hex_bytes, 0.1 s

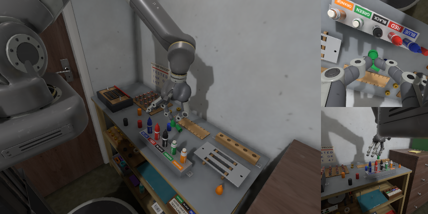R 62 408 539, -4 100 3, -86 -5 51, 2, tips 0 -16 175, 30 111 168, 0 9 176, -30 102 173. Base. Camera 584, 1 55 83, 100 -2 0

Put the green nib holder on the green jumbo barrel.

8987A9807801806732FF38008008008007A98328008008008007EE808800800800
